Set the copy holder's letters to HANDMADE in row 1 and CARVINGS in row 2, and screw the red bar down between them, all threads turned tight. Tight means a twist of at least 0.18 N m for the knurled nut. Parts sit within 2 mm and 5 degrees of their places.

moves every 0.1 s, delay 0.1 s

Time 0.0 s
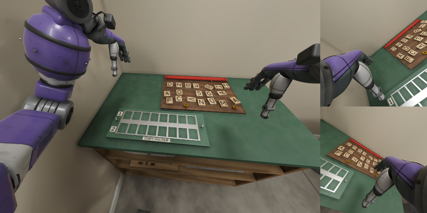C547 R573553310501600500519499598096t515488623i521606624m504606625r487607622e623534243 L463550355500600500480500402096t515512623i521394624m504394625r487393622e422559301 E512547

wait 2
Ri501500500r500489501
Ri502500500m501500500r500458494
Ri502500500m502500500r502437467
Rm502500500r503450448
Rr502478458
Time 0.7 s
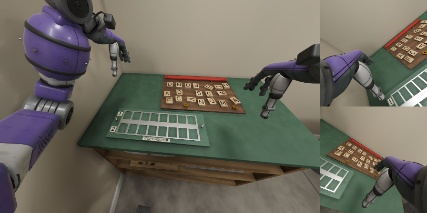C547 R573553310501600500519499598096t515488623i523605624m505606625r488562613e623534243 L463550355500600500480500402096t515512623i521394624m504394625r487393622e422559301 E512547

Rr501496479
Rr500499493
Rr500500495
B500499502
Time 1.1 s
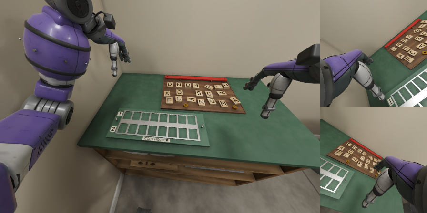C547 R573553310501600500519499598096t515488623i523606624m506606625r490539570e623534243 L463550355500600500480500402096t515512623i521394624m504394625r487393622e422559301 E512547

Rr500501498 B499496509
B499491518
B498486527
B497482535
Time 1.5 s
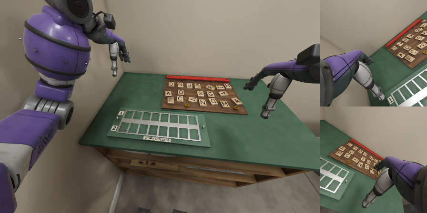C547 R573553310501600500519499598096t515488623i523606624m506606625r490540566e624534243 L463550355500600500480500402096t515512623i521394624m504394625r487393622e422559301 E512547

B497478543
B497474550
B497471557
B497468563
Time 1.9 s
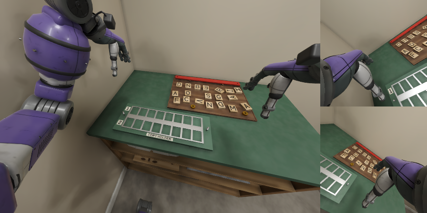C547 R573553310501600500519499598096t515488623i523606624m506606625r490540566e624534243 L463550355500600500480500402096t515512623i521394624m504394625r487393622e422559301 E512547

B496466566
B496463572
B496462575
B497462576
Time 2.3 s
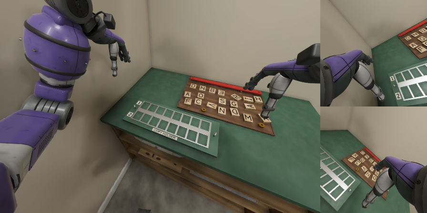C547 R573553310501600500519500598096t515488623i523606624m506606625r490540566e623534243 L463550355500600500480500402096t515512623i521394624m504394625r487393622e422560301 E512547

B497461577
B496461576
B496462574
B496463572
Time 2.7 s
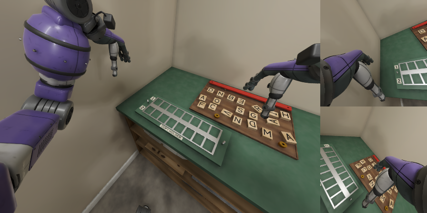C547 R573553310501600500519500598096t515488623i523606624m506606625r490540566e623534243 L463550355500600500480500402096t515512623i521394624m504394625r487393622e422559301 E512547

B497465570
B497467566
B497470559
B496473553
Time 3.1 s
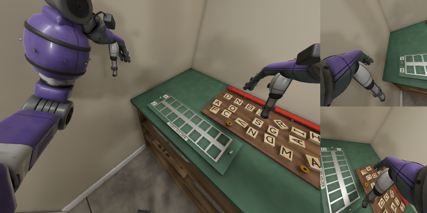C547 R573553310501600500519500598096t515488623i523606624m506606625r490540566e623534243 L463550355500600500480500402096t515512623i521394624m504394625r487393622e422560301 E512547

B497477545
B497480539
B498485531
B498489523
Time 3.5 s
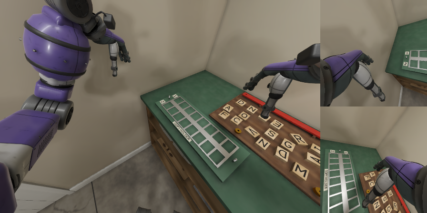C547 R573553310501600500519500598096t515488623i523606624m506606625r490540566e623534243 L463550355500600500480500402096t515512623i521394624m504394625r487393622e422560302 E512547

B499494513
hold
hold
hold
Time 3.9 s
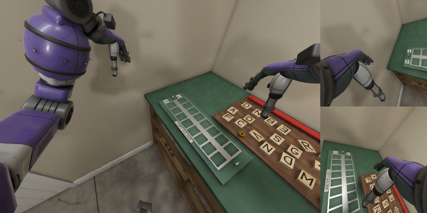C547 R573553310501600500519499598096t515488623i523606624m506606625r490540566e623534243 L463550355500600500480500402096t515512623i521394624m504394625r487393622e422559302 E512547

hold
hold
E496500
E478500
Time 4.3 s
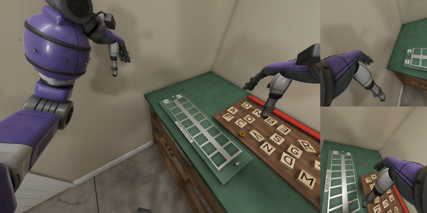C547 R573553310501600500519499598096t515488623i523606624m506606625r490540566e623534243 L463550355500600500480500402096t515512623i521394624m504394625r487393622e422559301 E512547

E447500
E412499
E383499
E367499
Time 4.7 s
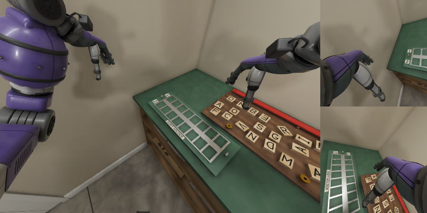C547 R553553324501600501496499600096t515488623i523606624m506606625r490540566e617534271 L436550342500600500504500400096t515512623i521394624m504394625r487393622e408559281 E498547

E367499
E383499
E411500
hold
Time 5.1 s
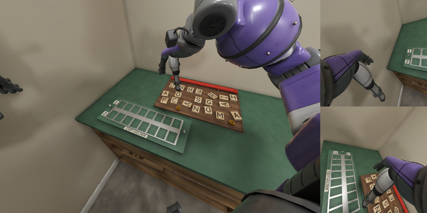C547 R498553337500600501445499584096t515488623i523606624m506606625r490540566e581534324 L389550292500600500555500416096t515512623i521394624m504394625r487393622e397560225 E467547

hold
hold
hold
hold
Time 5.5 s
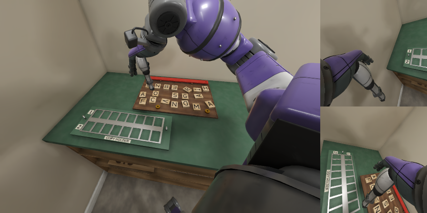C547 R485553335500600501435499576096t515488623i523606624m506606625r490540566e569534334 L382550277500600500565500424096t515512623i521394624m504394625r487393622e398560212 E460547

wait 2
R500502500 L500502500
R500510500e496514502 L500510500e499509500
R500518500499500499500e493528504 L499519501499500499500e496517500
R500523500e492534505 L500524501e494521499
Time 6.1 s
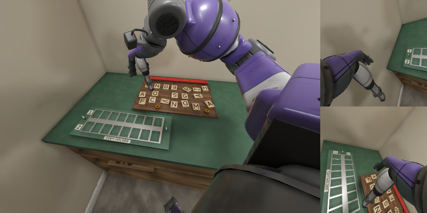C547 R485553335500600501435499576096t515488623i523606624m506606625r490540566e569535334 L382551277500600500565500424096t515512623i521394624m504394625r487393622e399560211 E460547

R500519500e494529505 L500518500e493517498
R500513500501500501500e494523504 L500512499501500501500e494514499
Re495513503 L500503499e496507500
R500499500
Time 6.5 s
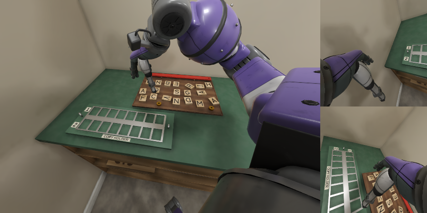C547 R487552332500600500435500576096t515488623i523606624m506606625r490540566e568538333 L384550274500600499565499424096t515512623i521394624m504394625r487393622e398558208 E460547

hold
hold
hold
hold
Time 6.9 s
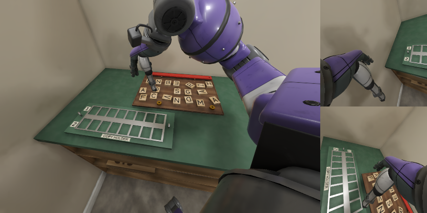C547 R488551332500600501435500576096t515488623i523606624m506606625r490540566e568538333 L385549274500600500565500424096t515512623i521394624m504394625r487393622e398558208 E460547

R499501499499500500500
R496503497497500501500
R492505494493500503500
R488508490488501505500e500502500
R483510485483501507500e500502500
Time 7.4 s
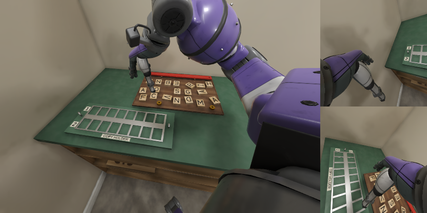C547 R486552331498600496435502576096t515488623i523606624m506606625r490540566e567539333 L385549274500600500565500424096t515512623i521394624m504394625r487393622e398558208 E460547

R480510482479502509500e500503499
R477510479474504510500e499505499
R474508476469507510500e498506500
R472505474464509510500e497508500
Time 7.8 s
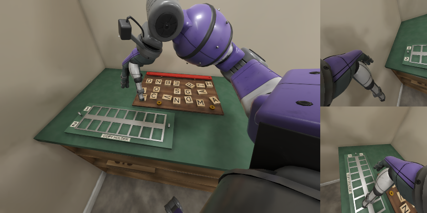C547 R477556322486593466436518575096t515488623i523606624m506606625r490540566e567541333 L385549274500600500565500424096t515512623i521394624m504394625r487393622e398558208 E460547

R469500475459512511500e498508499
R467495479454516511500e499509498
R465491487449520510500e498510498
R464487498445524508500e498511498
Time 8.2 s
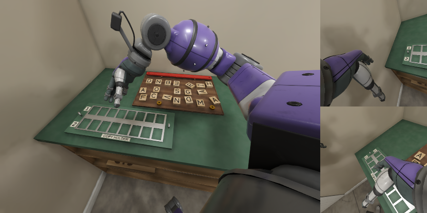C547 R463556310465556425444551565096t515488623i523606624m506606625r490540566e565544333 L385549274500600500565500424096t515512623i521394624m504394625r487393622e398558208 E460547

R464485512441528505500e498512498
R465488528438531503500e497511498
R468496546436534502500e498512497
R473508564433537501500e499513496
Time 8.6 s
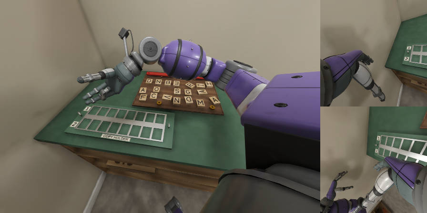C547 R447547314432485428457587523096t515488623i523606624m506606625r490540566e564549332 L385549274500600500565500424096t515512623i521394624m504394625r487393622e398558208 E460547

R481525580432540499500e499513496
R490533590432542499500e495508499
R495526598430543503500e488501503
R501517598431542508500
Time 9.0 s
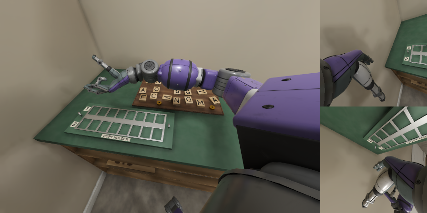C547 R437553348413453512452578460096t515488623i523606624m506606625r490540566e562554331 L385549274500600500565500424096t515512623i521394624m504394625r487393622e398558208 E460547

R509519595432543511500
R517522583436542514500
R525523572440542517500e480482508
R530525560444543520500e481480507
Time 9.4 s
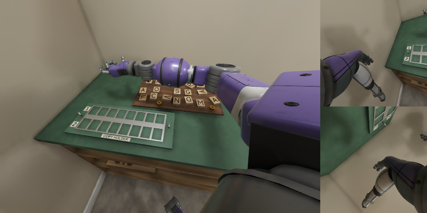C547 R441564391451497587414518452096t515488623i523606624m506606625r490540566e554550334 L385549274500600500565500424096t515512623i521394624m504394625r487393622e398558208 E460547

R534523549449544521500e482479506
R536521539453545522500e482480505
R536517528459545523500e484479504
R534512519465544521500e484480503
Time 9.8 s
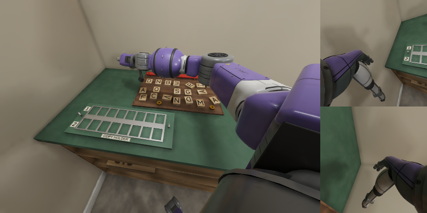C547 R457577413499560580405474518096t515488623i523606624m506606625r490540566e546542336 L385549274500600500565500424096t515512623i521394624m504394625r487393622e398558208 E460547

R532506512469543520500e485481502
R529503506473541519500e487482501
R526499501478538517500e489483501
R522497499482535514500e490484499
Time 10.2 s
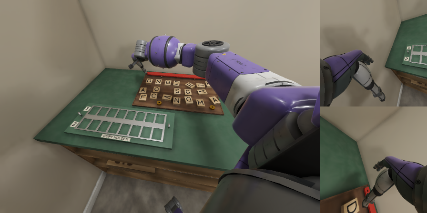C547 R471582417514591539445475580096t515488623i523606624m506606625r490540566e540534337 L385549274500600500565500424096t515512623i521394624m504394625r487393622e398558208 E460547

R518495497485531512500e491485499
R515494495487527511500e493487500
R512494495489522509500e494490500
R509495496492518506500e494492499
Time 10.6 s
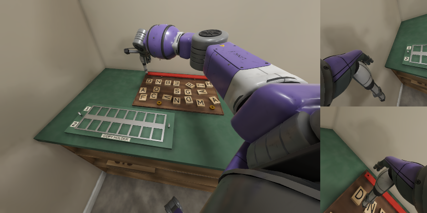C547 R479581415506599510492490599096t515488623i523606624m506606625r490540566e537528337 L385549274500600500565500424096t515512623i521394624m504394625r487393622e398558208 E460547

R507496497494514504500e495494499
R504497498497508503500e498496500
R502498498498504501500
hold
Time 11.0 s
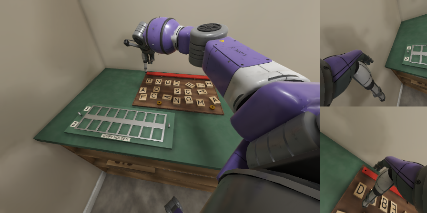C547 R482579413500600501513499599096t515488623i523606624m506606625r490540566e535526337 L385549274500600500565500424096t515512623i521394624m504394625r487393622e398558208 E460547

hold
hold
hold
R500502500t500505501i500491501m500494500
R500505500t500511501i500486501m500489500
